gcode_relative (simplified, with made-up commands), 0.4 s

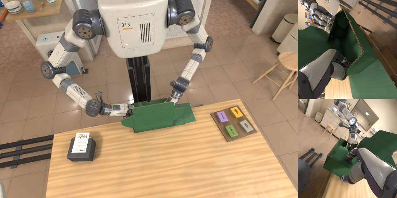R 290 -118 888, 1 36 -93, 2 93 36, 59, tips 15 10 125, 24 84 125, 6 85 125, -10 40 66, -21 39 59. L 330 120 833, 46 7 -89, -17 98 -1, 0, tips 13 -36 124, 23 -47 125, 5 -48 124, -10 -43 56, -22 -42 51. Base. Camera 804 -64 1762, -56 8 -82, 19 98 -4

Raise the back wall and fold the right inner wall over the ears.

T1 G91 G1 X-2.1 Y24.4 Z-1.9 A3.4 B-0.1 C0.0 S58.6
T1 M100 (index) 0.3 0.9 0.9
T1 M100 (middle) -0.9 0.6 1.0
